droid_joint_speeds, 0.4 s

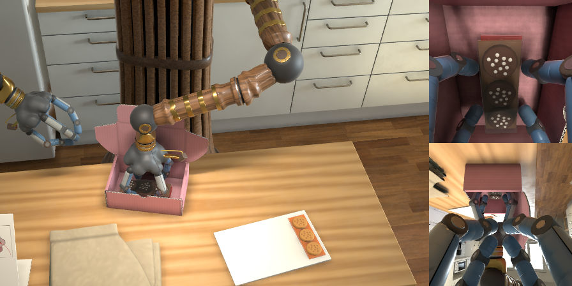R joints 81 63 -102 113 104 -62 -108, 558 -202 1057, 3 77 -64, -69 49 54, 18, tips 0 -19 178, 18 0 179, 0 19 179, -19 0 179. L joints 26 73 -113 99 68 -71 -57, 589 20 890, 0 0 -100, 74 68 0, 83, tips 0 51 178, 53 0 178, 1 -51 178, -52 1 178. Torso joints 489. Base. Camera 1837 226 2365, -70 0 -71, -5 100 5

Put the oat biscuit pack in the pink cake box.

[0.00, 0.00, 0.00, 0.00, 0.00, 0.00, 0.00, 0.91, 0.000, 0.000, 0.000, 0.000, 0.000, 0.000, 0.000, 0.000, 0.000, 0.000, 0.000, 0.000, 0.06, 0.12, 0.13, 0.16, 0.11, -0.14, 0.02, 0.54, 0.000, 0.006, 0.003, 0.005, 0.000, 0.003, -0.003, -0.011, 0.003, -0.008, -0.003, 0.003, 0.000, 0.000, 0.000, 0.000]
